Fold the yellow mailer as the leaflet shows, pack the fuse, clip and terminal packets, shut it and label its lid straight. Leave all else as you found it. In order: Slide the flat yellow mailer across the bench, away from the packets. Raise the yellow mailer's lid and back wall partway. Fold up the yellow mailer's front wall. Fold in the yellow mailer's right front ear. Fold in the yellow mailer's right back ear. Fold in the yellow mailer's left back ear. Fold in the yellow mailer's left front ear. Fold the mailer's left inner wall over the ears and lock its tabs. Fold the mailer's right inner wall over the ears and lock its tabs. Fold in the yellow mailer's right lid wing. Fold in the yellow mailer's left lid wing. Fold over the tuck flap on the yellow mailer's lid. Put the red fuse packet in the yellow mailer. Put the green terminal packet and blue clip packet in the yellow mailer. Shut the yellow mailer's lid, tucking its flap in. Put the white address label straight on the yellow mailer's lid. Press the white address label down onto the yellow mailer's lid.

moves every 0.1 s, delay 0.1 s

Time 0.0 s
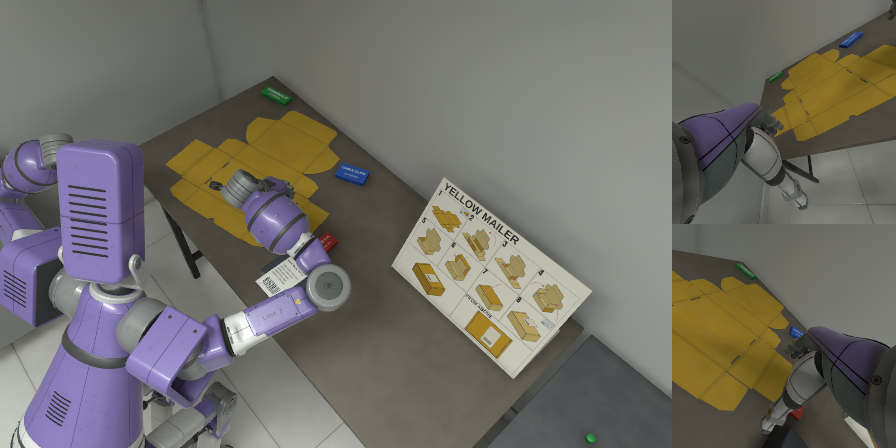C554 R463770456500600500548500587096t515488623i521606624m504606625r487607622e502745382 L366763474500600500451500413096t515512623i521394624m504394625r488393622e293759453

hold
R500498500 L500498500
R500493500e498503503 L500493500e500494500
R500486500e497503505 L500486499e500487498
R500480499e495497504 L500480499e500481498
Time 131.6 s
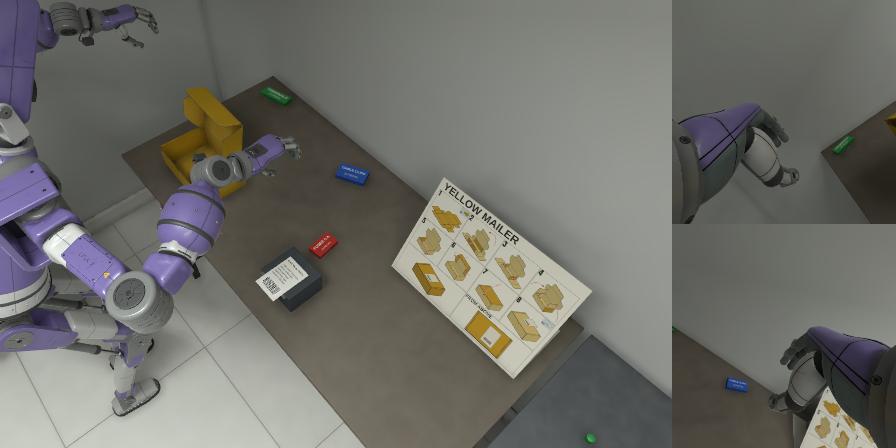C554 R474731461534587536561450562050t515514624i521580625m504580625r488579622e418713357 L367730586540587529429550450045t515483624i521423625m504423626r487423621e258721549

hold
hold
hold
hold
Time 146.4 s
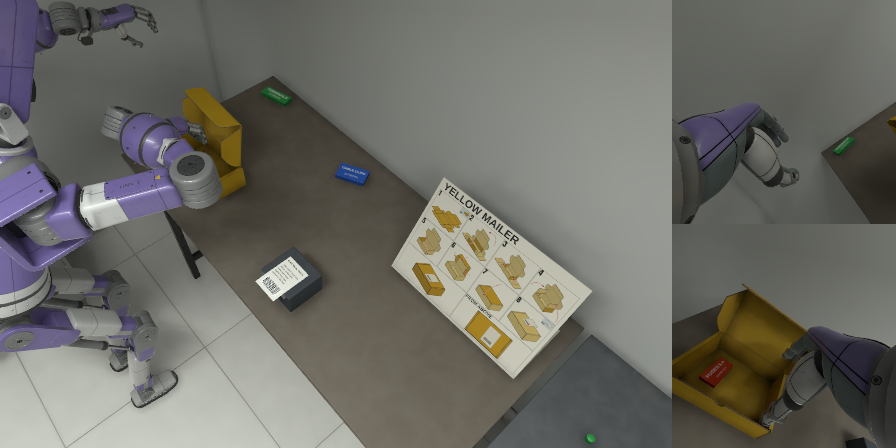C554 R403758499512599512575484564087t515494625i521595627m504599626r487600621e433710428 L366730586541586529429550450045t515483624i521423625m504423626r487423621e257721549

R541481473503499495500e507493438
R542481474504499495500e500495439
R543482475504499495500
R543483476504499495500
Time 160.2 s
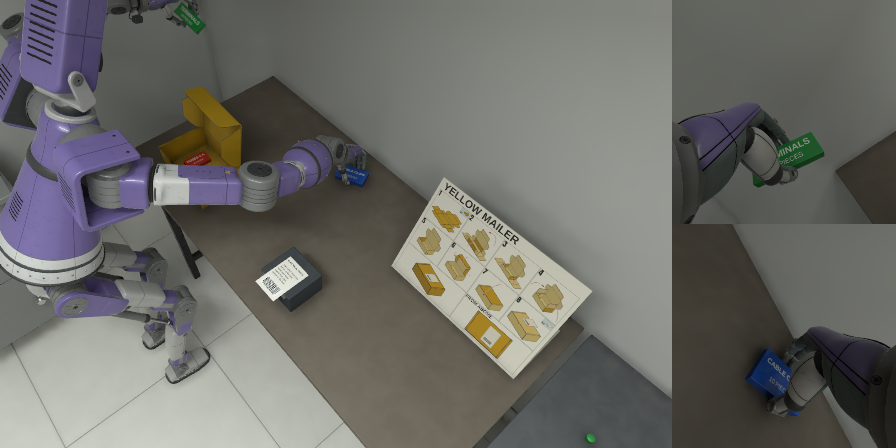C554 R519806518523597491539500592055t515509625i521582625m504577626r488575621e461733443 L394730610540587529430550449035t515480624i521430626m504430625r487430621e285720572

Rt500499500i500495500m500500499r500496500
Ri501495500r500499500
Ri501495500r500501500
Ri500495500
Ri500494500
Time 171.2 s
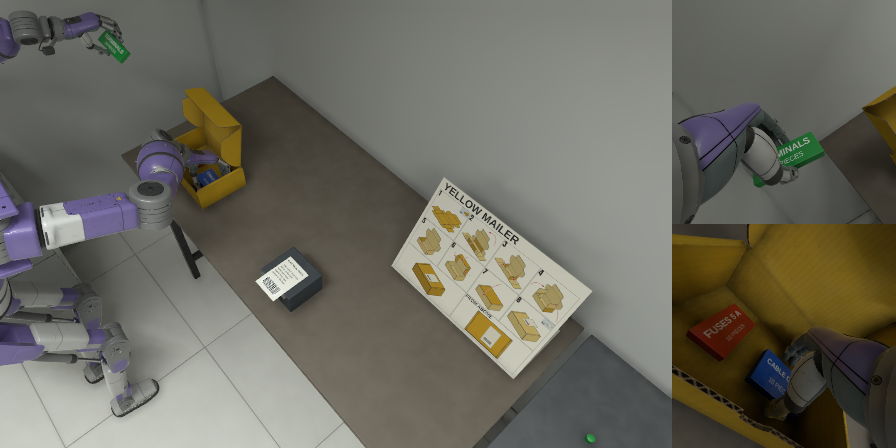C554 R410805510515597481578500562072t515502625i521590626m504589626r487588621e400737432 L344729574541587529429550450035t515480624i521430626m504430625r487430622e236720537

R500499500 L501501499
R500491500 L510509490497500501500
R500479499 L522521477494500503500
R499471498 L529527470492500505500
R496467497 L532528467491500505500i501506499m499503499r501502500
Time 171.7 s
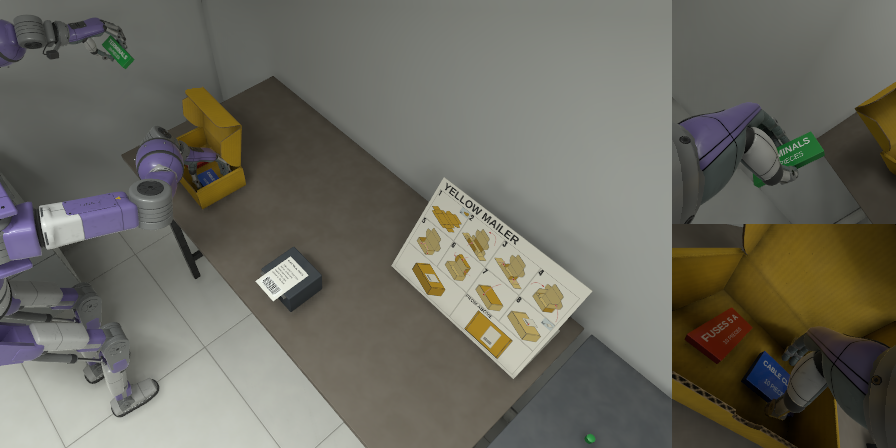C554 R410801510516597481578499562070t515504625i521589626m504590625r487589621e401735432 L348734570539589525429546448035t515480624i521430626m504430625r487430622e240725539

R492464494e508480495 L531526467491500505500t500490498i501505499
R488461488e509478492 L531526467492500504500t499492499i500504499m500502500
R491463475503499499500e515481476 L531527467492500504500
R499469461506498498500 L530526468492500505500
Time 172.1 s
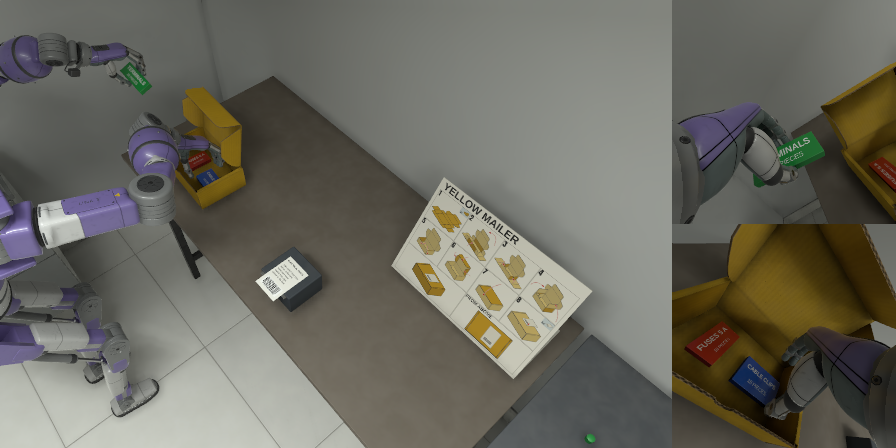C554 R407786507516597481578499562070t515504625i521589626m504590625r487589621e404728429 L361746555532594514426534442036t515480624i522430626m503430625r488430622e257737542

R508470453508497497500 L531528467491501505500t500491499m500502499
R514470454508497497500 L530528468491501504500e536516495
R519469458508497496500 L529530470492500504500e534515493
R523468461508497496500 L528532471492500505500
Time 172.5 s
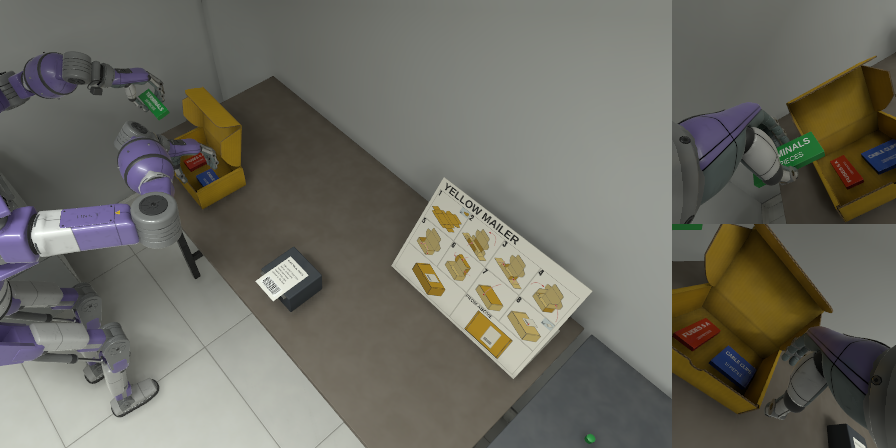C554 R410773490520598493575489565070t515504625i521589626m504590625r487589621e412722408 L374758541526597501423521439036t515481625i521430626m504430625r488430622e273745540

R528468463509497496500 L527534472491500505500
R531468465509497497500e495487439 L526536472491500504500
R532469468508497497500e491487443 L525537474492500504500t500490498i500505499m500503499
R534468470509497496500e486490447 L524539475492500504500
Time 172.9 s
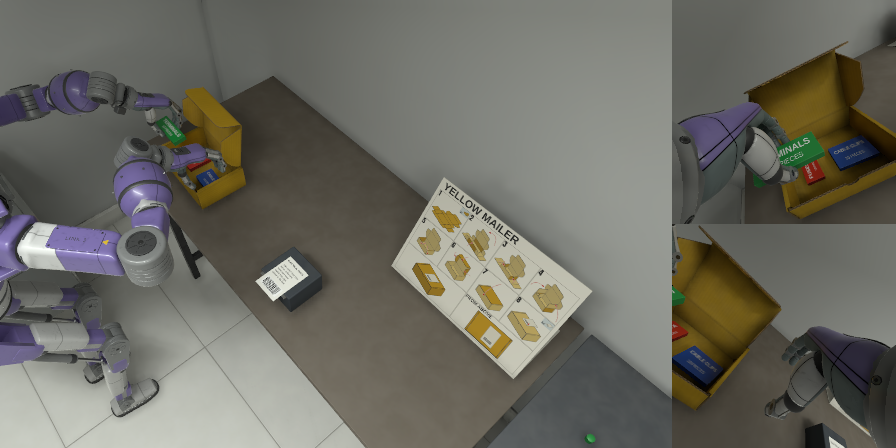C554 R421759475526596507571476566070t515504625i521589626m504590625r487589621e413717382 L385772529519597489422508437036t515480625i521430626m504429625r488430622e287752535

R535469471509498496500 L516527484495500503500t501489498
R536468471509498496500 L506510494498500501500t501488498i500506499
R535470471509497497500 Lt501490498i500505499
R535468470509497496500 Lt500491498i500504499m500502499
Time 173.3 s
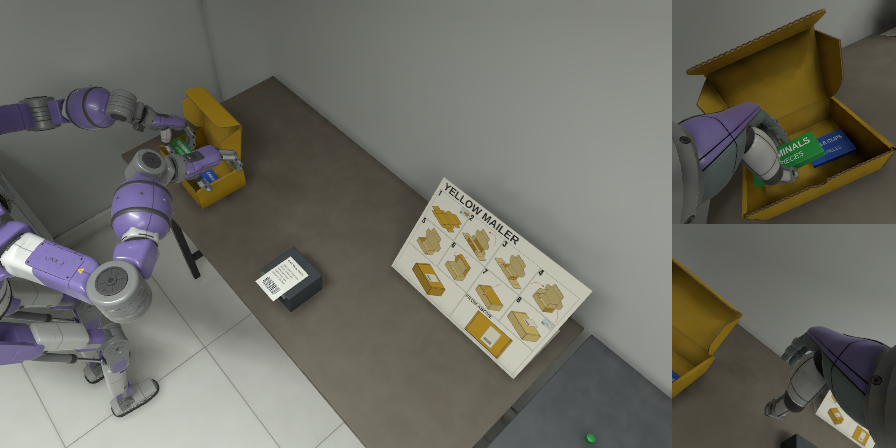C554 R436746463531593520567464565070t515504625i521589626m504590625r487589621e406713361 L392783521515597481422500437035t515480624i521430626m504430625r488430622e294756530

R533469469509497496500
R530472471508497496500 L500500500
R521480479506498498500 Lt500492499
R510490490503500499500
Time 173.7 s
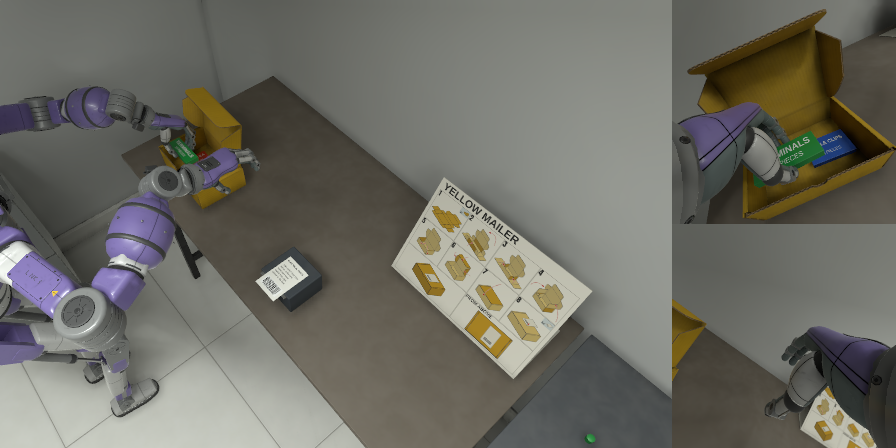C554 R450732451535588533562452562070t515504625i521589626m504590625r487589621e397712347 L392783521515597481422500437036t516480624i521429626m504429625r488430622e294756530

R504497496
hold
R500500500500500500500
hold
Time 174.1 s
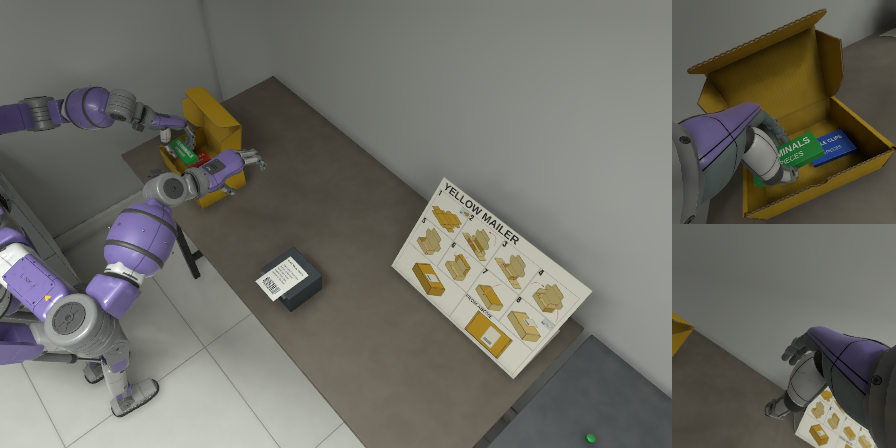C554 R452730448535587535561450561070t515504625i521589626m504590625r487589621e396712345 L392783521515597481422500437036t516480624i521429625m504429624r488430622e293756530

hold
hold
hold
R500501501
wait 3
L508514506
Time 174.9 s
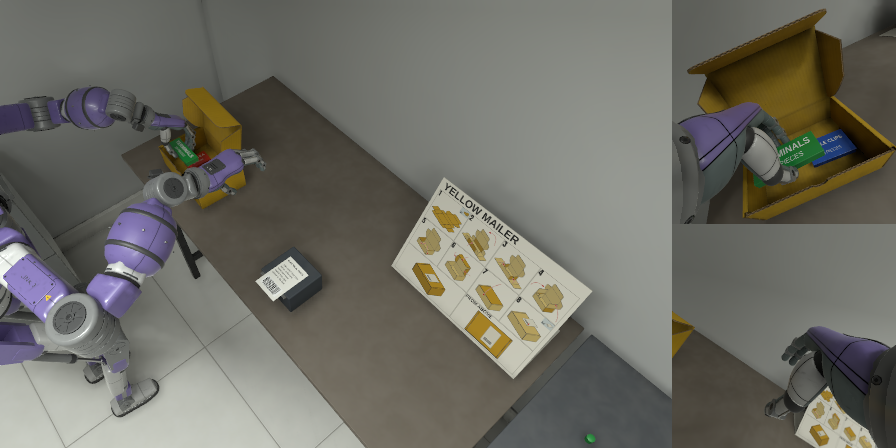C554 R452730448535587535561450561070t515504625i521589626m504590625r487589621e396712346 L392783521515597481422500437036t516480624i521429625m504429624r488430622e293756530

L515528512
L515535511t499491499r500502499
L511534508t499489498i500505499
L505527504t500488498i500506499m500503500
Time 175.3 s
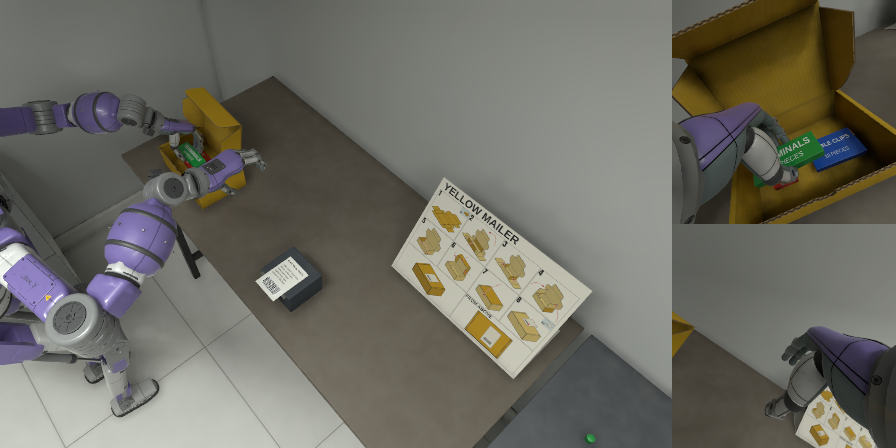C554 R452730448535587535561450561070t515504625i521589626m504590625r487589621e396712346 L396790524515597481422500437036t515480624i521429625m504429624r488430622e296759528

L501517501
L500509501t500490498r500501500
L500504500t500492499i500504499
hold
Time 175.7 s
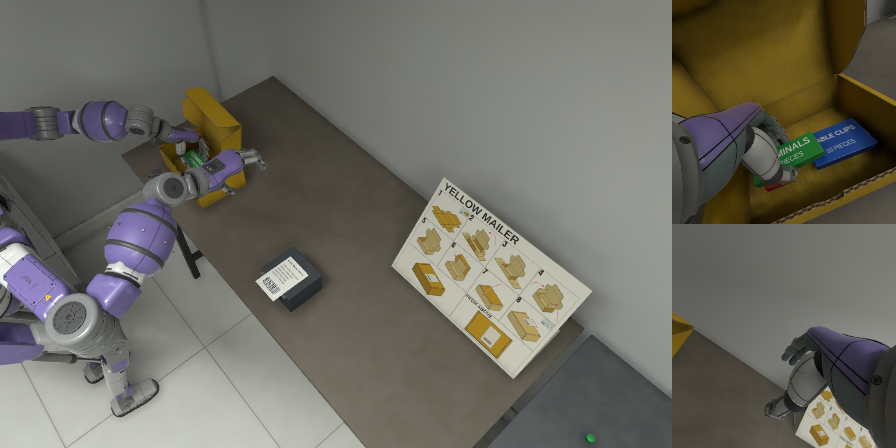C554 R452730448535587535561450561070t515504625i521589626m504590625r487589621e396712346 L398801526515597481422500437035t515480624i522430626m504430625r488430621e296761526

Lm500502499
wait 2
Lt500496500i500502500m500501500r500501500
Lt500501500i500501500m500500501r500501500
Li500499500m500499500r500499500
Lt500502500i500498500m500498500r500498500
Lt500502500i500497500m500497500r500497500
Lt500503500i500497500m500497500r500496500
Lt500507500i500491500m500491500r500489500
Lt500505500
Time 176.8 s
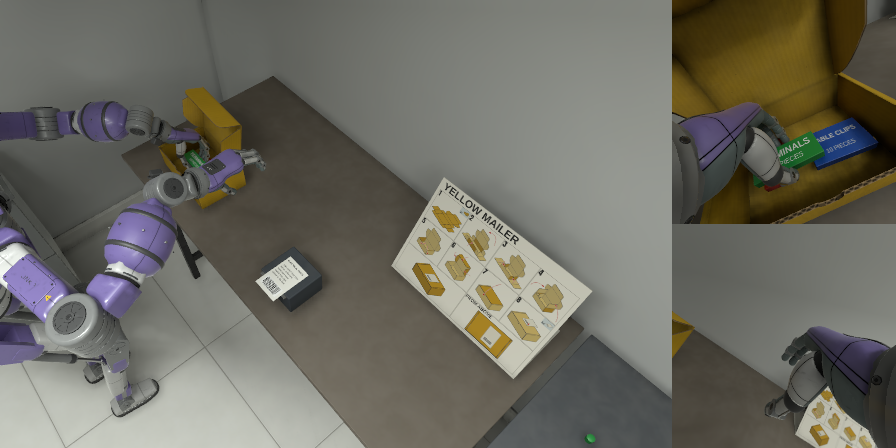C554 R452730448535587535561450561070t515504625i521589626m504590625r487589621e396712346 L398801526515597481422500437042t515484625i522426626m503426625r488427622e296761526

Lr500492500
Li499498500r500496500
Lr500499500
hold
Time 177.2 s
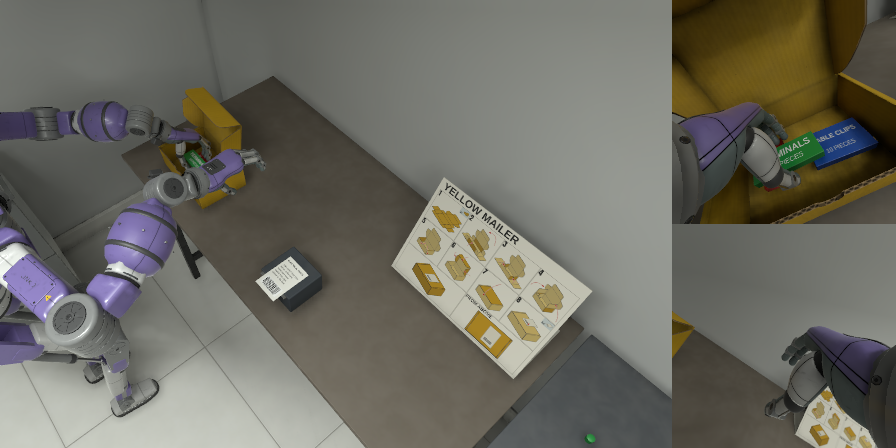C554 R452730448535587535561450561070t515504625i521589626m504590625r487589621e396712346 L398801526515597481422500437055t515489625i521418626m503418625r488417622e296761526

Lr500501500
hold
L499492500
L498478499m501500500
L494463496e499488512
L488455490e497486514
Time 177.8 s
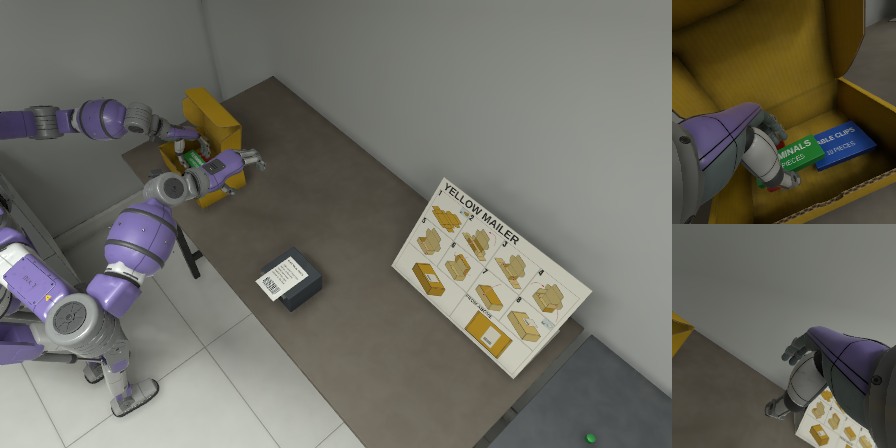C554 R452730448535587535561450561070t515504625i521589626m504590625r487589621e396712346 L397797526515597481422500437055t515489625i521418626m504418625r488417622e296760527

L485449487501501500500e498485513
L488446487504500500500e504482510
L492446489506500500500
L495445491507500500500
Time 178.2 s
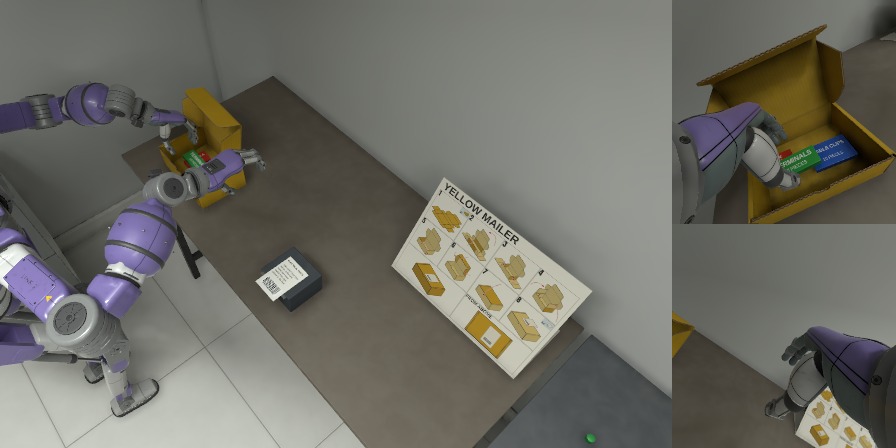C554 R452730448535587535561450561070t515504625i521589626m504590625r487589621e396712346 L392776521516597484422502437055t515489625i521418626m504418625r488418622e296754532

L499445494507499501500
L504444497507499501500
L513450503507500500500
L524457512507500500500
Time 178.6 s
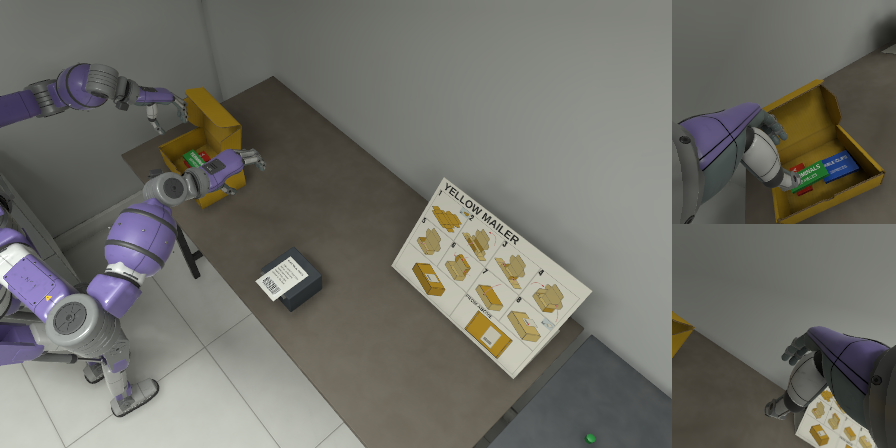C554 R452730448535587535561450561070t515504625i521589626m504590625r487589621e396712346 L392753519516599494423509437055t515489625i521418626m504418625r488418622e304743534

L534468521507499500500e527469496
R500500500 L541480527508499500500
L543490530508500499500
L541496529507500499500
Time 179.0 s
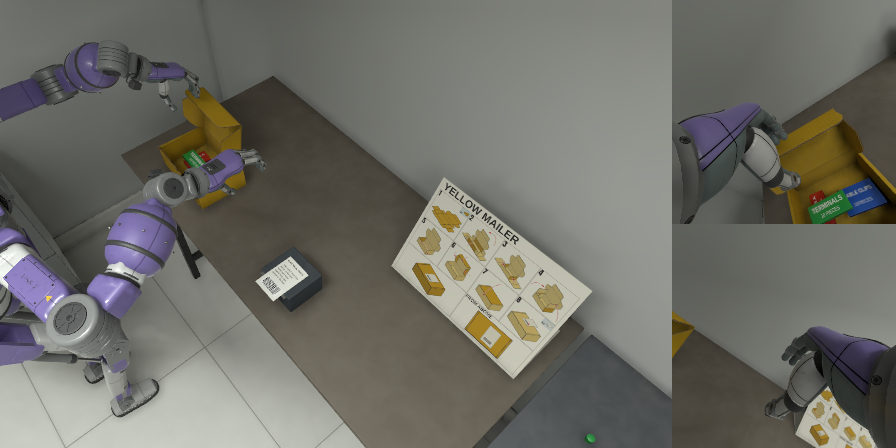C554 R452730448535587535561450561070t515504625i521589626m504590625r487589621e396712346 L405738527515599505423515438055t515489625i521418626m504418625r488418622e316731532

L532499524505499499500
L519500514504500499500
L508500506
L502501502
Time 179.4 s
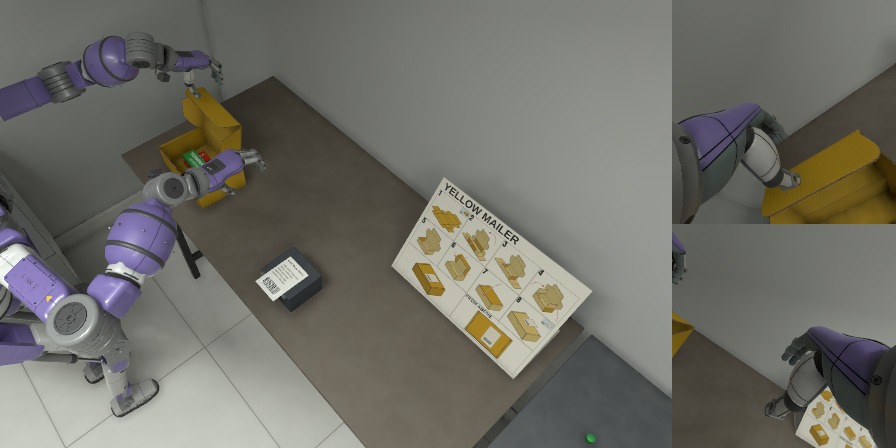C554 R452730448535587535561450561070t515504625i521589626m504590625r487589621e396712346 L418737537515598512423519439055t515489625i521418626m504418625r488418622e324726527

hold
hold
hold
R502508494494497495500t500504500i500496500m500494500r500494500 L498517500495499505500t500495500i500505500m500505500r500505500
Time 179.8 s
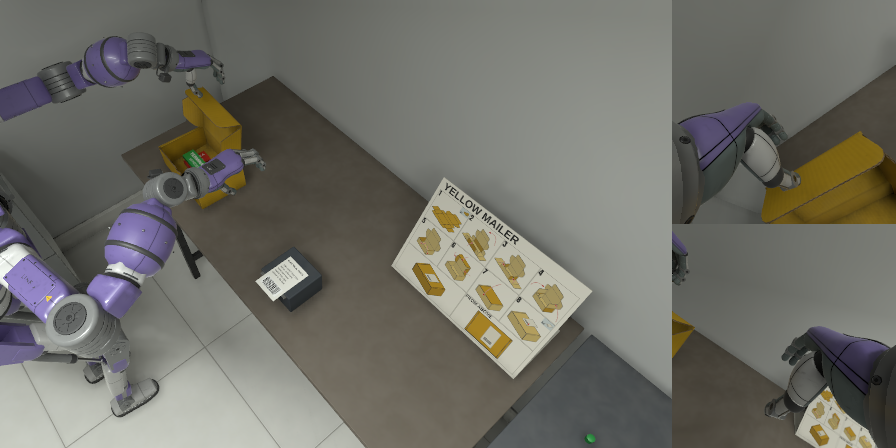C554 R452730448535587535561450561070t515504625i521589626m504590625r487589621e396712346 L419737537516598513423521439055t515489625i521418626m504418625r488418622e324726527

R505516487489495490500t500509500i500490500m500489500r500488500 L496533499491499510500
R506520484486494488500t500510500i500489500m500488500r500487500 L497537497492499510500t500495500i500505500m500505500r500505500
R506519484486494489500t499510500i500489500m500488500r500488500 L496531496495500506500t500496500i500504500m500504500r500504500e501509498
R505519485486493489500t499509500i500488500m500488500r500489500 L493526494497500504500t500496500m500501500e495510502
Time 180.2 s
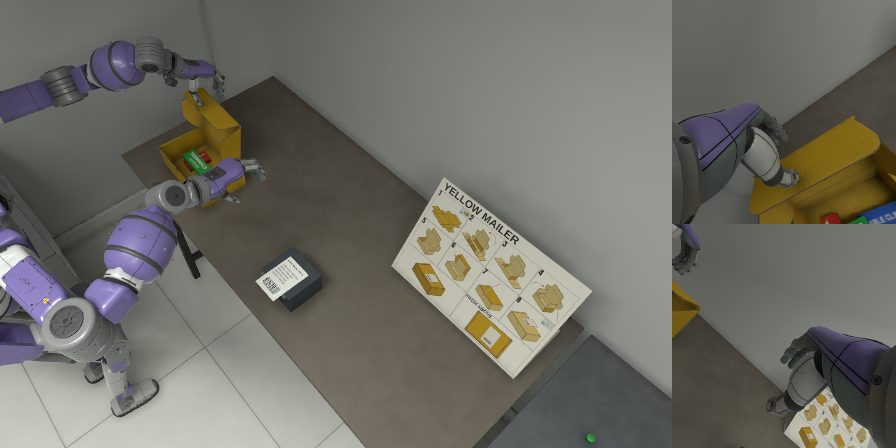C554 R454735443543586526552452571054t516511625i521581626m504580626r487579621e394713343 L417747537506600504423507437046t515484625i521423626m504423625r488422622e325728525

R504518484486493489500t500509500i500489500m500495500r500495500 L489521492498500503500t502483497i500510498m500505499
R504517484485493489500t500510500i500494500m500494500r500495500 L483517487498500502500t502470492i500518496m500509498
R504516484485493489500t500504499i500496499m500497499 L478515482t500502500i500499500m499500500
R503516484486493489500t501517495i500489497m500492498 L474517480502500498500t499510502i500495501
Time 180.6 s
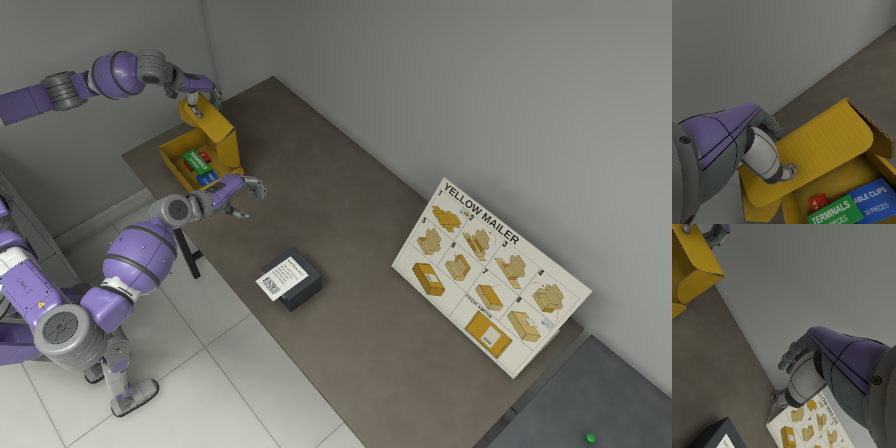C554 R457742436555582514537461585033t515522625i521568626m504571626r487570621e392714340 L413756533501600501422501437027t516472623i521430625m504428624r488425622e322733527

R503515485486493489500t500502500i500499500m500499500 L474520479504500496500t499518503i500492501m500495501
R503514485486493489500t501513497i500494498m500497499 L476522481507500492500t499512501i500495500
R503514484485492489500t499494502i500506501m500502501 L478524482509500489500
R502514484485492490500i500504501 L481524484511500487500t500503500i500499500
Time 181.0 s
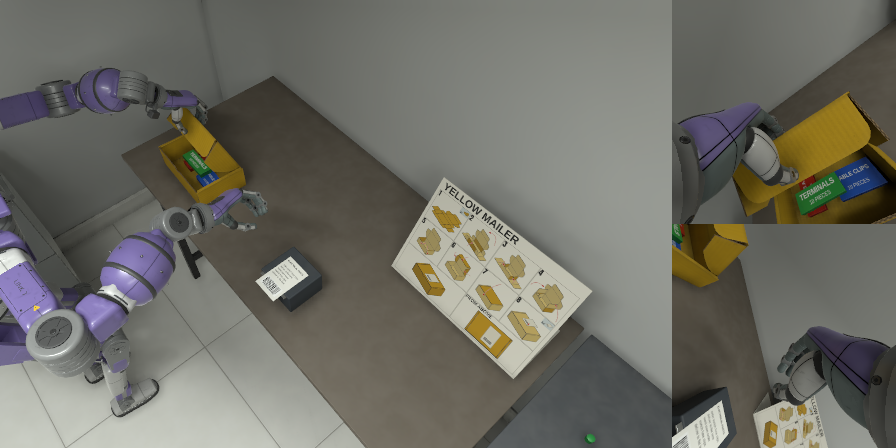C554 R458748429567574504522475594019t515531623i521563625m504566625r487568621e389714338 L402763525508599506423510437045t515484625i521424625m504425625r488425622e312743530

R501512485486493490500m500502501 L485520487511500487500t501490499i500503500r500501500e474521501
R501513485486492490500 L487520489512500486500t501486499i500505500e475519500
R501512485486492491500 L489519491512500485500
R501512485485492491500e493502494 L490521491511500485500t501492499i500505499m500503499r500502500e486514496
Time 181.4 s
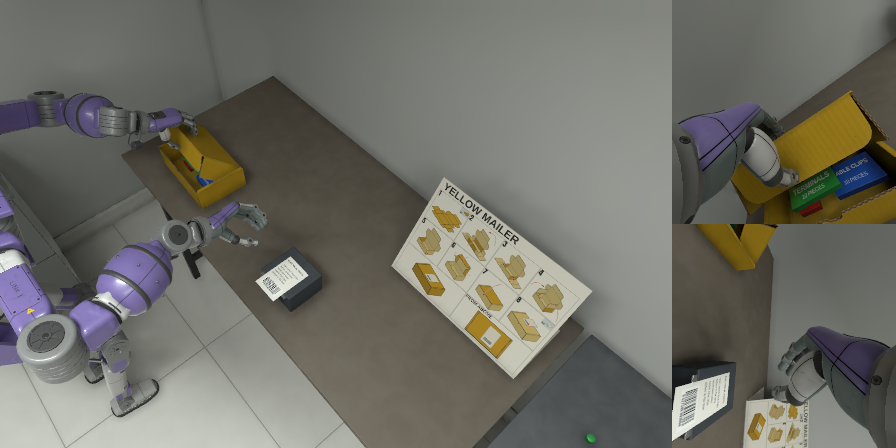C554 R459753423577564498510491599025t514527624i521567625m504567625r487568621e386713335 L397771520525595520426532440046t515485625i521423625m504424625r488425622e300753531

R500510486486492490500 L492520493511500486500e479520492
R500509487486492491500 L493520494511501486500i500503499e479523488
R500508488488492493500 L494518494510500488500i500503500m500502500r500502499e483519489
R500506492492495495500 L496513496507500492500
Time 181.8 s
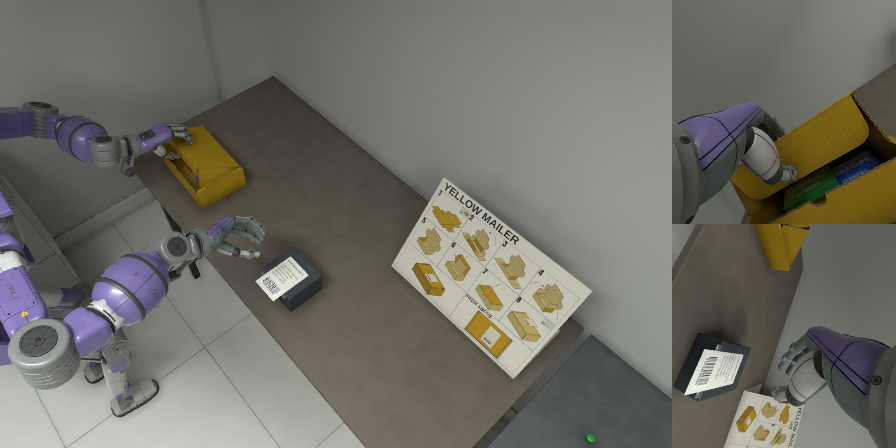C554 R460757416586551495497514599026t514526624i521567626m504567625r487568621e383713333 L393779517546581537437559449039t515479624i521425625m504425624r488426622e292761528

R500502496496498497500 L499506498504500496500t500495499i500504500m500503500
Li500505499r500501500
Li500504499
Lm500502500
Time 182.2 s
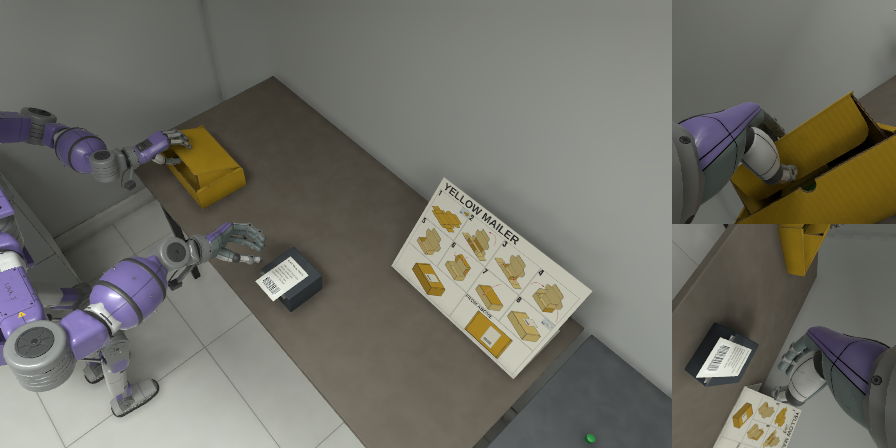C554 R460759414589546496493523597026t514526624i521567626m504567625r487568621e382712332 L392782516552574543442567453038t515478624i521425625m504425625r488426621e289764526

Lt500497500i500502500
R500501500499499500500 L499501499499501501500t500498500m500501500
R500504495494496497500 L496503498495501505500t500499500i500501500
R499507490489493493500 L493504497491501511500t500500499i500500499m500500499r500499500
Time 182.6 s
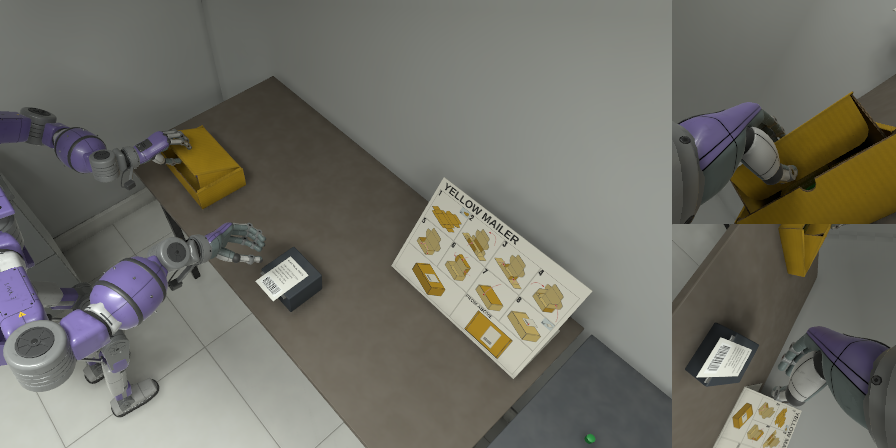C554 R460759414589545496492524597026t514526624i521567626m504567625r487568621e382712332 L392782516551576541441565453039t515479624i521425625m504425625r487426621e289764526

R499508487486491491500e493499495 L494502497489500514500t500501500i500499500m500499500
R498508486486490491500e491500493 L496499498488500515500t500501500i500499500m500499500r500498500
R498507488486490491500 L498500498488500515500t500501500i500499500m500499500r500497500
R497506488486490491500 L498501498488500515500t500506500i500496500m500496500r500493500
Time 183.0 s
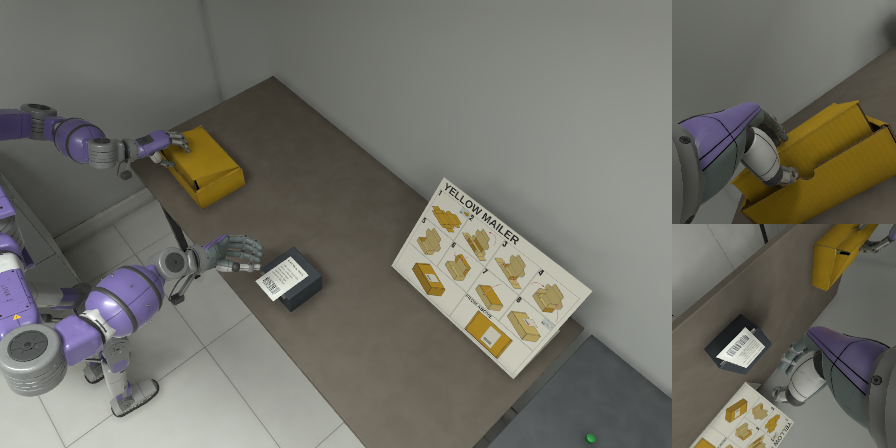C554 R459762409594533501484544588026t514526624i521567626m504567625r487568621e379712330 L389783514535590528430544444045t515482624i521422625m504421625r487425621e291762528

R497508489486490492500 L497505494488500515500t500511500i500491500m500492500r500490500e513492503
R497506489486490492500 L496505490488500514500t500510500i500490500m500492499e514493502
R496506489486489492500 L495507486490500512500t500505500i500495500m500494499
R495506489486489492500 L494509483492500510500
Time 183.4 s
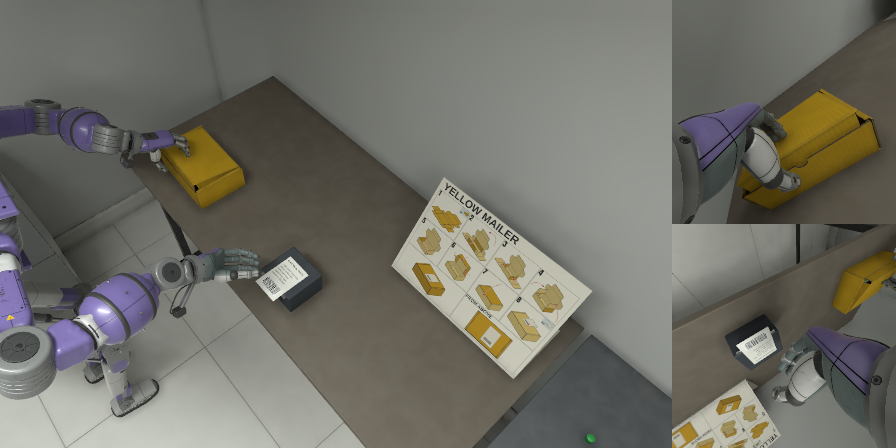C554 R458764405597524508479561576026t514526624i521567626m504567625r487568621e376710328 L387785512517598514424522439062t515490624i521414625m504412625r487416622e296758529

R495506490486489493500 L495510485494500508500m501501500
R495506490486489493500 L496510488496500505500i500502500m501502500
R495505491486489493500 L498510494m501503501
R494505491486488492500 L499509498m500503501
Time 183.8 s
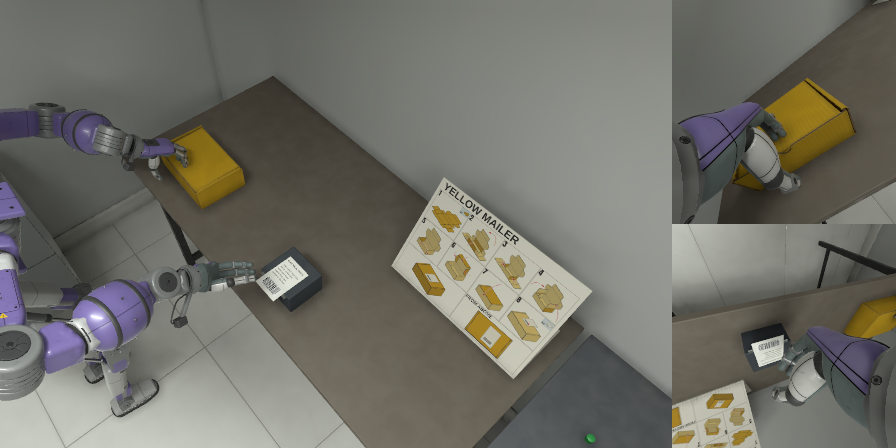C554 R456766400596515522475579556026t514526624i521567626m504567625r487568621e374707327 L385789505506600505422508437065t515491624i521412625m504410624r487414621e299759527

R494505491486488492500 L499509499499501501500i500503500m500504501
R494506492487488493500 L499509499
R494506493487488494500 Lm500505501
R494505493487488494500 Li501504501m500505502
